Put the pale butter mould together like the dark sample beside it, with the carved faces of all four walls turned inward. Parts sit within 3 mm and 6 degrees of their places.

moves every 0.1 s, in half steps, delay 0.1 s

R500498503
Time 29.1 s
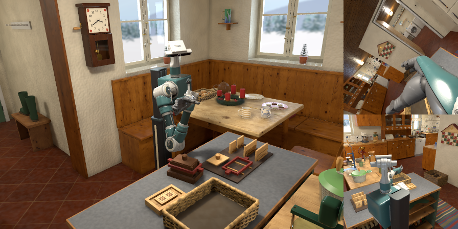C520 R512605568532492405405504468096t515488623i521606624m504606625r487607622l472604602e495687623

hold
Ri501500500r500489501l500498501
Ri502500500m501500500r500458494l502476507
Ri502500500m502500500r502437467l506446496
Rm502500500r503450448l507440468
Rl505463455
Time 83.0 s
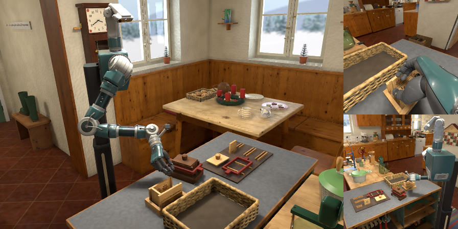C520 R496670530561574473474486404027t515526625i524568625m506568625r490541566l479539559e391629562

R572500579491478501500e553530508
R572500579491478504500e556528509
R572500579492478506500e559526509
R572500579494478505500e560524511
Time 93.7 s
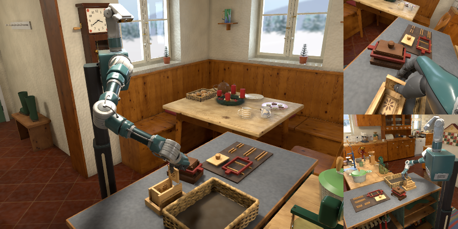C520 R493668519472592526570502571005t515536625i524557625m507556625r490543556l478541551e422594516

R500510503
R500508503
R500508503
R498508504
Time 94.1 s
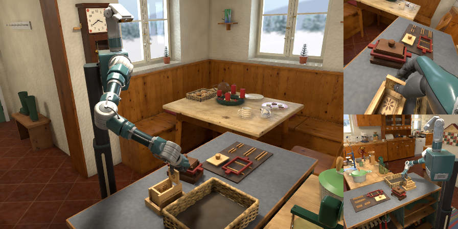C520 R493671519472592526570501572005t515536625i524557625m507556625r490543556l478541551e423595516

Re506496498
hold
hold
Rt501513496i499496499
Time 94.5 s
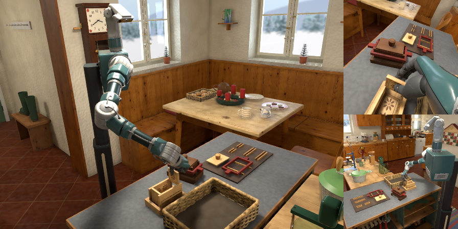C520 R493671520472592526570501572005t515536625i524557625m507556625r490543556l478541551e423594516

R498506501
R500526503
R500542503
R500548503
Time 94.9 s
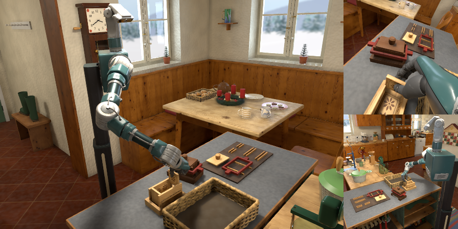C520 R493677519472592526570501572005t516536625i523557625m507556625r490543556l478541551e425598517

R500544503
R498536504
R498528504497500500500
R497522502
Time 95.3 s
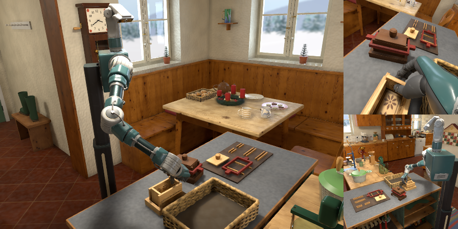C520 R493685519471592525570502572005t516536625i523557625m507556625r490543556l478541551e428603520

R500514503
hold
hold
Rt499511497i500497499m499493497
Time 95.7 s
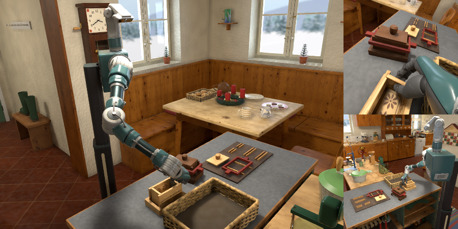C520 R493687519472593525570502572005t516536625i523557625m507555625r490543556l478541551e429604520

R497500502t500504499i500499500m499497499
Rt500499500i500501500m500501500
Rt500499500m500501500
R498498504t500499500i500502500m500502500
Rt500498500i500503500m500502500
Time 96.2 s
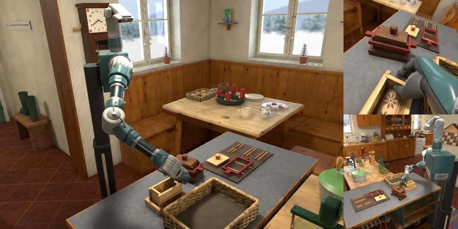C520 R493687519472593525570502572009t516534626i523558625m507557625r490543556l478541551e429604520

Rt500495499i500505500m500505500r500500501l500500501
R498498501t500492499i500508500m500508500r500499502l500500503
Rt499494499i500505500r500498506l500499503
Rt499497500r500499504l501498505
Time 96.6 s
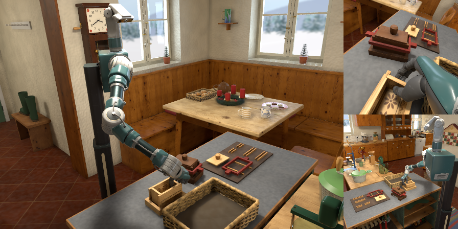C520 R493687519472593525570502572023t516527625i523566625m507565625r490541559l478541554e429604520

R500494503m499502500l500499503
R500472503t500501500r500500502l500500503
R501450504499502496500t500499500i500502500m500502500l500500502
R512452513494514482500t500494500i500507500m500507500r500500502
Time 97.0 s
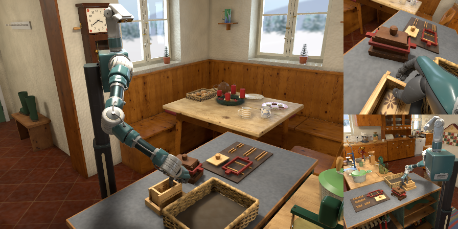C520 R494681520473593525570501571025t515527625i523567625m506567625r490541563l478540558e426601519

R526468523487528465500r500500502l500500501e423496506
R536482529485538459500r500500502l500500501
R542488531488540457500r500500502
R549494534493542456500
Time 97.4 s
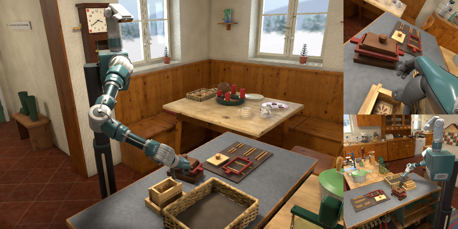C520 R502677525505598519584485553037t515521625i523573626m506573625r490541565l478540559e409603523

R554496537497546458500r500499501l501499501
R561498540502548462500
R562502541505548466500
R557504538508540474500e502546543
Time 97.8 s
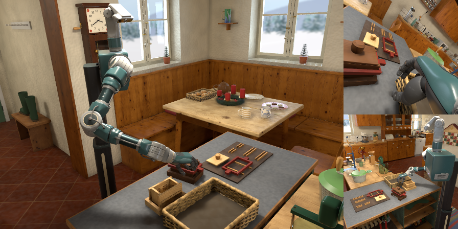C520 R514676531535593512589463526038t515521625i523573626m506573625r490540566l479539560e401615535

R547502530508532484500e511524519
R540502525509528489500
R540500528510526490500e520516508
R541496529511522492500e517566571
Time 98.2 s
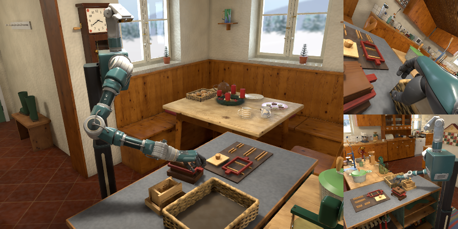C520 R525676537548587509587452502038t515521625i523573626m506573625r490540566l479539560e404619538

R540498531512522496500e519598622
R535502531513522501500e531584621
R538500525512522503500e544562604
R542502524514524505500e558554611
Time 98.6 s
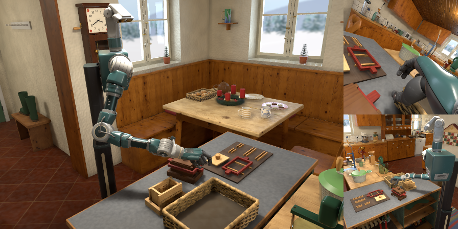C520 R533676542552585508585450483038t515521625i523573626m506573625r490540566l479539560e410637563

R559506534519532513500
R576508546526540523500
R581510550526542533500e644514630
R575516545524540540500e631492571
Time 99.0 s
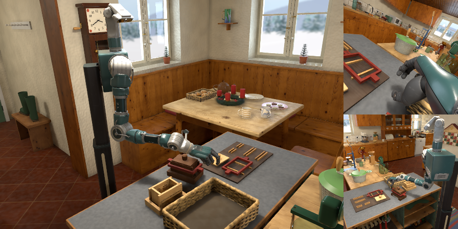C520 R547677549543589511582466454038t515521625i523573626m506573625r490540566l479539560e435645593

R565522532518536541500e617482529
R553524526514530539500e601478506
R532522516507520527500e567482493
R513520508503510515500e533490488
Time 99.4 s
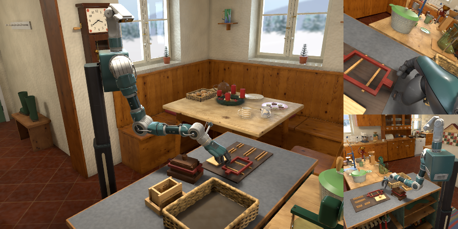C520 R559683556520597516573496431038t515521625i523573626m506573625r490540566l479539560e455641596

R501514504e511496485
R498504501e503500483
R498502501e501500487
hold
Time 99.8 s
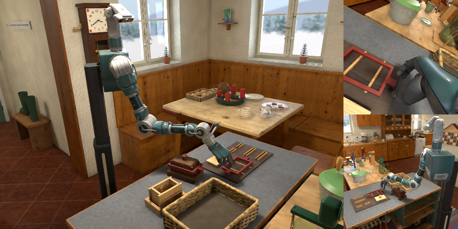C520 R560686556516597516571500430038t515521625i523573626m506573625r490540566l479539560e456641594

hold
hold
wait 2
R496498501
hold
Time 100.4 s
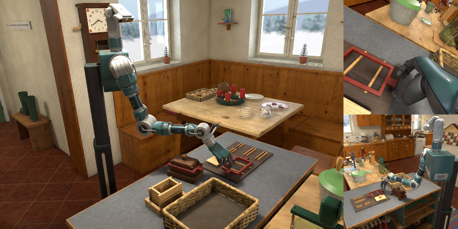C520 R560686556516597516571500430038t515521625i523573626m506573625r490540566l479539560e456641594

hold
R499500498
R505516494498500501500e506498478
R512532489496502501500e507498463
R512538489e507496458
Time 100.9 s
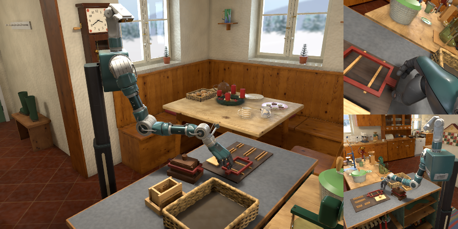C520 R562690555516598515571499429038t515521625i523573626m506573625r490540566l479539560e457641590

R508536494e506494464
R506532501499500498500e504494468
R503528508e504496472
R503516508e505496479
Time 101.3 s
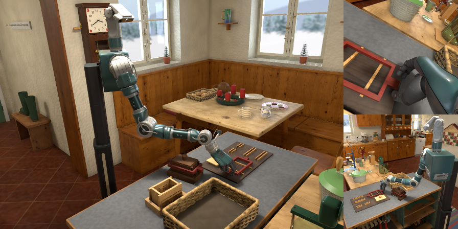C520 R564697554516598514571498429038t515521625i523573626m506573625r490540566l479539560e457640583

R503506508e507496485
R502500506
hold
hold
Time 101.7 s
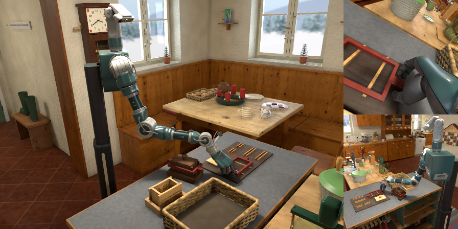C520 R565698555516598514571498429038t515521625i523573626m506573625r490540566l479539560e458639582

R498498501t500506500i500495500m500495500
hold
Rt500506500i500495500m500495500
Rt500506500i500495500m500495500
Rt500505500i500495500m500495500
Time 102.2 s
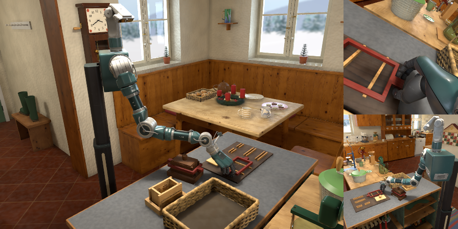C520 R565699555516598514571498429026t515527625i523568626m506568625r490540566l479539560e458639582

Rt500505500i500494500m500495500
Rt500501500i500494500m500495500
Rt501510497i500495498m500496498l500500499
Rt503528489i498488495m499489495r500500498l500500498
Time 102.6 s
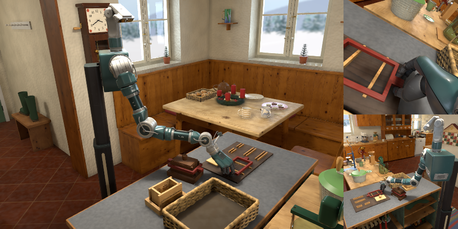C520 R565698555516598514571498429019t515529625i524562626m506563626r490540566l479539560e458639582

Rt505543478i497481492m499483491r500500497l501500497
Rt506545475i496478490m499480489r500500497
Ri496477490m499479489r500500497l501501497
Rr500500497
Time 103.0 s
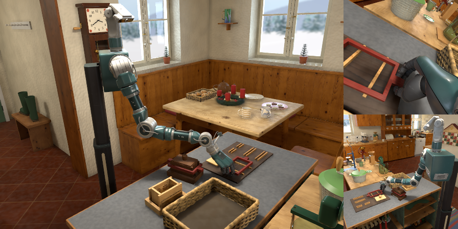C520 R565699555516598514571498429015t515533624i522563625m507563625r490540563l479539557e458639582

Rr500500497l500500498
Rr500500497l500500498
R497484500e501498487
R497460500r500501497l500501498e494500482
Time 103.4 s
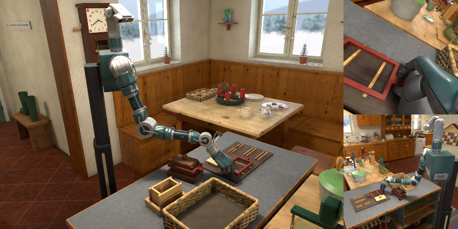C520 R565698555516598514571498429015t515533624i520563625m508563625r491540559l479539554e457639581

R484438492e483502480
R467420482
R448418469i500476490r499501499l500501499
R431432459502502499500
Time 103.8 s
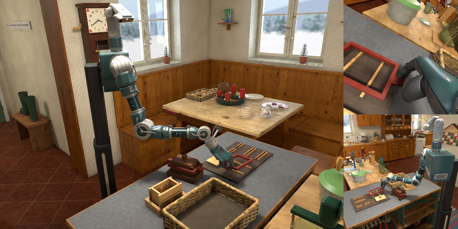C520 R559682551517598513571498429015t516533624i522563625m508563625r490541557l479541552e450641576

R419450450
R414462446503500500500i495479491m496478489r500502499l500501499
R411472446503500500500
R408480445502502499500
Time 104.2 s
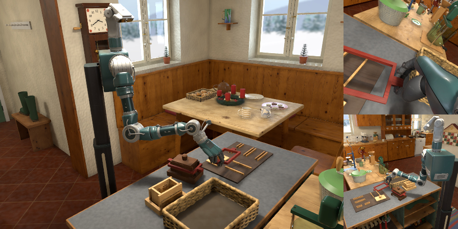C520 R543674542517597515570498429015t514532624i526561625m512564625r490542556l478542551e434641569

R407486444502502499500t509544475m493477488
R407490444
R407492444502500499500
R407496444502502499500
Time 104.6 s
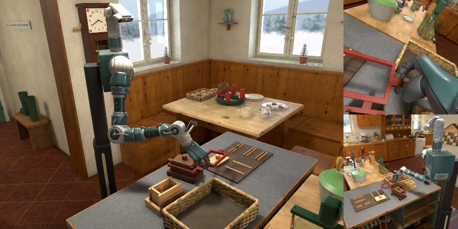C520 R523671530518597515569499428015t513532624i525561625m511564625r490543556l478542551e417639564

R407498444502502499500t510544475m494476488
R407500444502502499500
R407500444
R407500444502502499500
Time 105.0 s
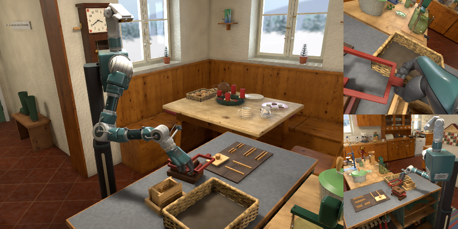C520 R501671516519597516569499427015t514532624i525561625m510563625r490543556l478542551e400633561

R408500445t510544474
R408502445502502499500
R408504445
R408504445502502499500
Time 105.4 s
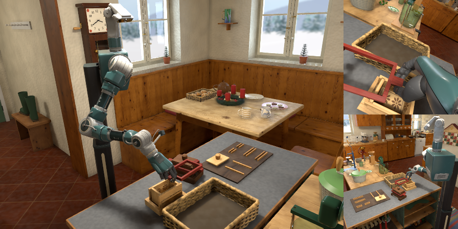C520 R484671505520597517568499427015t517532624i525562625m509563625r490543556l478542551e386624559

R418504451
R433506459502500499500
R454506471502500499500
R473504483
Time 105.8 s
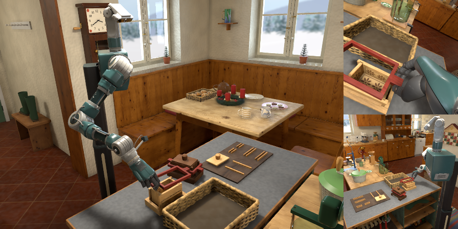C520 R467673495520596518568500427015t519532624i525563625m509562625r490543556l478542551e378617557

R486504495
R494504499
R498502501
hold
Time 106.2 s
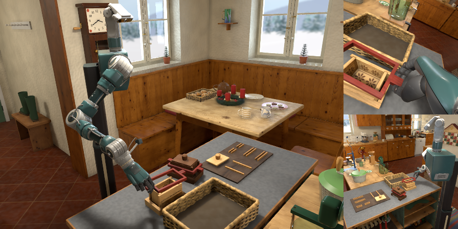C520 R464674493520596519568500426015t519532624i525563625m509562625r490543556l478542551e377617557

Rt504544475m496478488
hold
Rm498480489
Rt503543475i496476490m502484491
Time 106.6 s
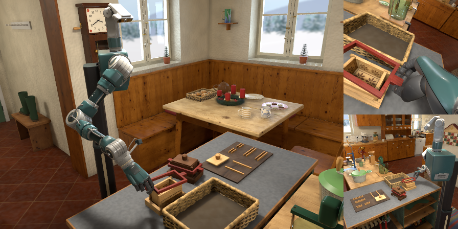C520 R464674493520596518568500426003t519540622i527569627m504547617r490543556l478542551e377617557

R502500503t503536478i492463484m501503504
R505500504t502535479i489460483m501507507
R505500504
Rt506531481i488458481
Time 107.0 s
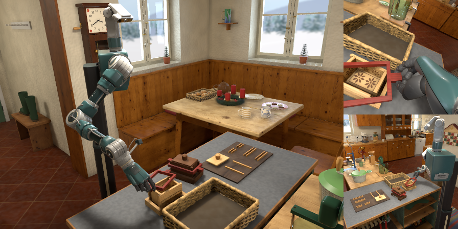C520 R465674493520596518568500426000t517545621i529572627m505544616r490543556l478542551e377617557

hold
hold
Ri488456479m500507506
Rm501508507
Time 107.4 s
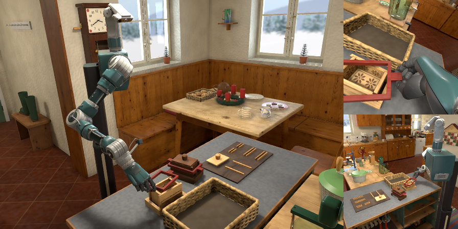C520 R465674493520596519568500426000t517545621i529572627m505545617r490543556l478542551e377617557

hold
R496502505502510496500
R491508509506522491500m501509506
R489510513506530488500
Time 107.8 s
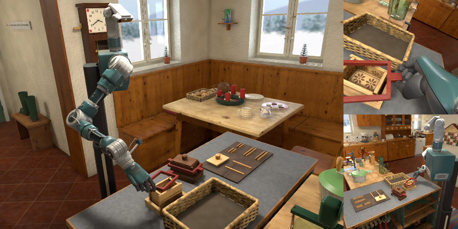C520 R464675493523595519564499423000t517545621i530572627m505544618r490543556l478542551e377619561

R489512513506534488500i488455479m501511507
R491514511508532487500
R490514510505530486500
R491512509503524490500t506530481i489455479m501512508
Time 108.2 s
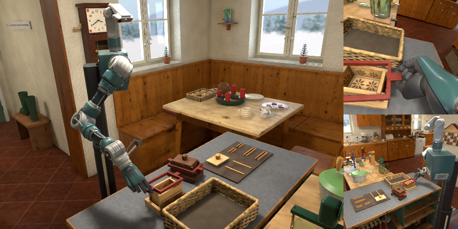C520 R462677495537592516544498410000t517545621i529572627m505544618r490543556l478542551e379625573

R496512508503516493500
R500510503
R500508503
R501504502500500500500i490456480
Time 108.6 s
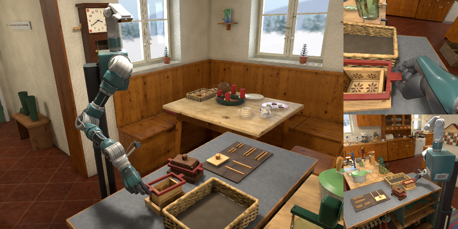C520 R461680496542590513535498406000t517545621i528572627m505544619r490543556l478542551e380627577

hold
hold
hold
hold
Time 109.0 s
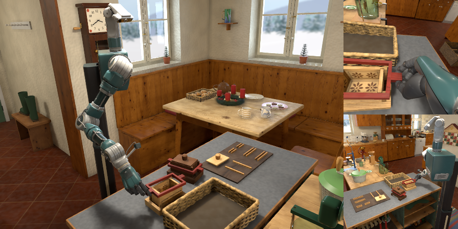C520 R461680496542590514534498406000t517545621i527573627m505545619r490543556l478542551e380627577

R503500500502496499500
R503504498502490496500
R502508499502490496500
R500510500
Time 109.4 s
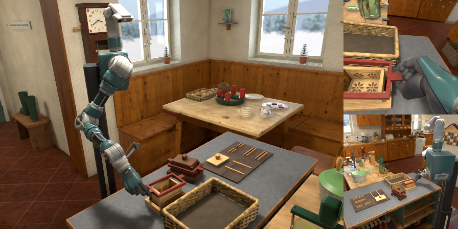C520 R461681495543589516539498408000t517545621i527573627m505545619r490543556l478542551e379625573

R501510502
R502510503
R502510503
R501510502
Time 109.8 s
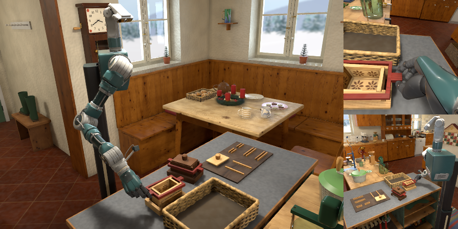C520 R461683495543589517540499408000t517545621i527573627m505545620r490543556l478542551e380626573

R501510502
R502510503t506530482i491455479m501510505
R501510504
R501510504
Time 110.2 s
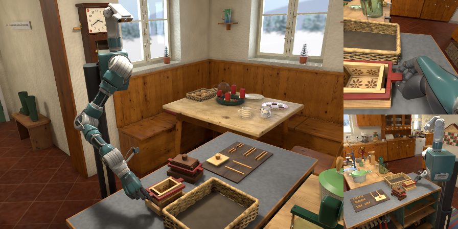C520 R462686495543589517540499408000t517545621i527572627m505545619r490543556l478542551e380626573

R501510502
R501510502
R501510502i491456480m501510506
R501510502
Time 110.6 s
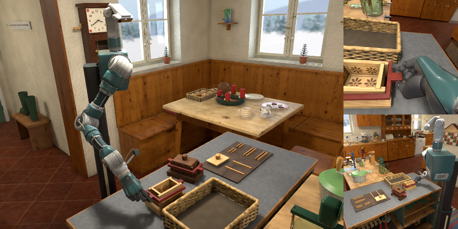C520 R461688495543588517540499408000t517545621i527573627m505545619r490543556l478542551e381627573

Rt505529483i491457481
Rt504522489i492460484m501514507r500501499
Rt503518492i492462485m501516508
Rt503518491i492461484
